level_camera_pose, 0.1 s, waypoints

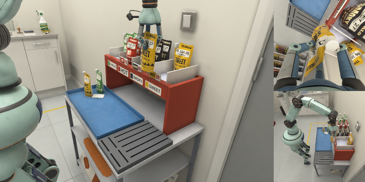R 56 150 747, 4 100 3, 82 -5 57, 17, tips 0 -19 146, 14 8 146, -13 8 146. Base. Camera 571, 1 44 90, 100 -2 0
R514537437504600503582495557017t500500500i500500500m500500500 B500500500

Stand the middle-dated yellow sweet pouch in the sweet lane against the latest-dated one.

R534537447500600500583500556003t500509496i489494494m509494495
